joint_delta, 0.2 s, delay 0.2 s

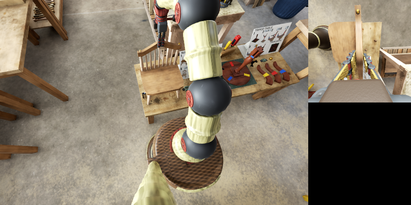R joints 2 29 24 69 0 57 -92, 719 -24 527, 0 0 -100, 100 0 0, 23. Torso joints 330. Base. Camera 34 179 1236, 35 -8 -93, -23 -97 0

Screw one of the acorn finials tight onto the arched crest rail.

R500499501501501500499511 B500500500
